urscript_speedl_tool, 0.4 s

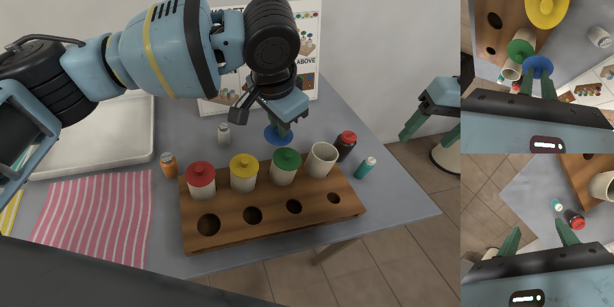R 402 326 296, 0 100 -1, -98 0 20, 70. L 104 321 321, 26 95 16, -50 -1 86, 17. Base. Head 12 52. Camera 488, 0 79 62, 100 0 0

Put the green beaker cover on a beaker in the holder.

speedl(in_tool([-0.022, -0.006, -0.001, 0.00, 0.00, 0.00]), a=5) # right
rq_move(93) # right
speedl(in_tool([-0.144, -0.120, 0.051, 0.00, 0.00, 0.00]), a=5) # left
rq_move(224) # left
set_base([0.000, 0.000, 0.000])
set_head([0.00, 0.00])
